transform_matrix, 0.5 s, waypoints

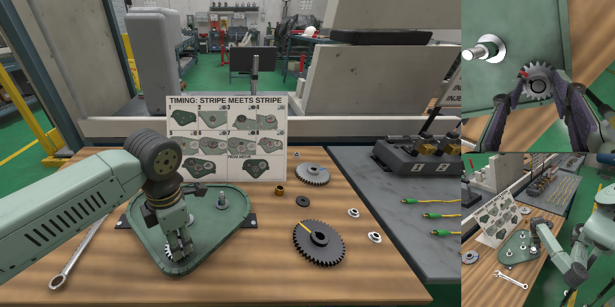R 465 197 59, 0 0 -100, -68 -73 0, 46. Base. Camera 242 20 483, 80 18 -57, 22 -98 0
matrix: 0.729 -0.685 -0.003 0.465 -0.685 -0.729 0.000 0.197 -0.002 0.003 -1.000 0.059; gripper: 0.046
base: 0.000 0.000 0.000

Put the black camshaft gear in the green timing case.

matrix: 0.729 -0.685 -0.003 0.464 -0.685 -0.729 -0.001 0.197 -0.002 0.003 -1.000 0.074; gripper: 0.049
